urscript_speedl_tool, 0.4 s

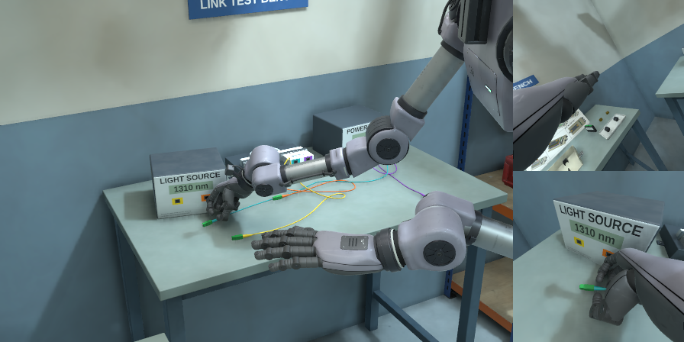R -136 774 1456, -41 86 -29, -44 9 89, 9, tips 15 29 108, 22 63 110, 5 43 74, -11 40 66, -27 38 59. L 66 563 837, -50 85 19, 84 52 -12, 29, tips 56 -104 74, 30 -143 97, 5 -153 102, -20 -145 97, -44 -122 85. Base. Camera 789, -1 40 92, 100 3 0

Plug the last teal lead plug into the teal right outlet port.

speedl(in_tool([0.001, 0.007, 0.047, -0.01, 0.00, 0.02]), a=5) # right
rq_move(231) # right
set_thumb([0.000, 0.000, 0.000]) # right
set_index([0.000, 0.000, 0.000]) # right
set_middle([0.000, 0.000, 0.000]) # right
set_ring([0.000, 0.000, 0.000]) # right
set_little([0.000, 0.000, 0.000]) # right
speedl(in_tool([0.000, 0.000, 0.000, 0.00, 0.00, 0.00]), a=5) # left
rq_move(179) # left
set_thumb([0.000, 0.000, 0.000]) # left
set_index([0.000, 0.000, 0.000]) # left
set_middle([0.000, 0.000, 0.000]) # left
set_ring([0.000, 0.000, 0.000]) # left
set_little([0.000, 0.000, 0.000]) # left
set_base([0.000, 0.000, 0.000])
